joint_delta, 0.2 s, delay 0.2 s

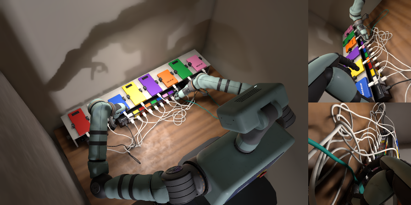R joints 33 42 -42 83 90 -49 -66, 517 -176 830, 47 0 -88, 0 100 0, 4, tips 17 27 91, 16 49 92, 5 37 56. L joints 39 51 -17 102 115 -101 -8, 475 226 1042, 9 3 -100, -26 97 0, 51, tips 13 4 104, 13 -82 105, 5 -37 62. Torso joints 316. Base. Camera -86 446 2074, 44 -32 -84, -56 -83 2

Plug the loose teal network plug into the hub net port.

R498506500511496499510508t496495500i498509499m500500507 L499500500500500500500500t499500500i501499500m500500500 B500500500
